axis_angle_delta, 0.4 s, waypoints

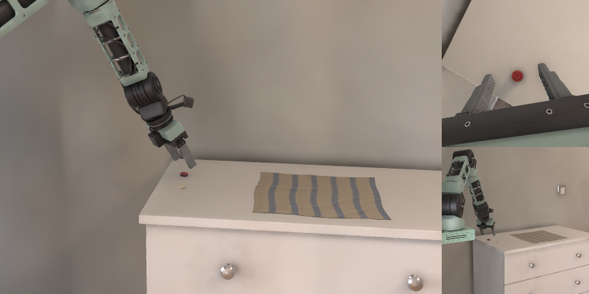R 654 322 46, 39 32 -86, 63 -78 0, 70. Camera 887 -1199 496, -9 96 -26, 100 9 2

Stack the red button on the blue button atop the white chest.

position: -2.3 -1.8 5.5; rotation: -0.42 0.91 -0.05 0.1; gripper: 11.0
